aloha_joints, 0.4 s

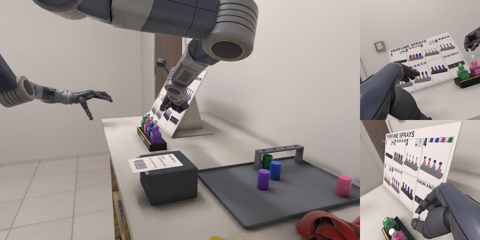R joints 61 75 -116 94 8 -13 130, 570 -154 969, 25 72 -65, 96 -29 4, 2, tips 15 34 124, 16 58 126, 7 44 66, -10 41 59, -21 40 54. L joints 16 43 25 35 65 -91 -84, 604 198 929, 16 -73 -66, -57 48 -66, 96, tips 15 12 123, 21 -106 124, 4 -106 125, -13 -107 122, -28 -104 102. Torso joints 654. Base. Camera -263 -584 1149, 89 39 -24, 41 -91 1
[0.284, 0.747, 0.434, 0.615, 1.135, -1.580, -1.468, 1.00, 0.015, 0.012, 0.123, 0.021, -0.106, 0.124, 0.004, -0.106, 0.125, -0.013, -0.107, 0.122, -0.028, -0.104, 0.102, 1.060, 1.308, -2.029, 1.636, 0.146, -0.222, 2.268, 0.02, 0.015, 0.034, 0.124, 0.016, 0.058, 0.126, 0.007, 0.044, 0.066, -0.010, 0.041, 0.059, -0.021, 0.040, 0.054, 0.654, 0.000, 0.000, 0.000]

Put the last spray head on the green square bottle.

[0.284, 0.746, 0.435, 0.612, 1.135, -1.580, -1.472, 1.00, 0.015, 0.012, 0.123, 0.021, -0.106, 0.124, 0.004, -0.106, 0.125, -0.013, -0.107, 0.122, -0.028, -0.104, 0.102, 0.794, 1.255, -1.960, 1.549, 0.135, -0.356, 2.327, 0.00, 0.016, 0.039, 0.123, 0.016, 0.052, 0.124, 0.007, 0.044, 0.066, -0.010, 0.042, 0.059, -0.021, 0.041, 0.053, 0.655, 0.000, 0.000, 0.000]
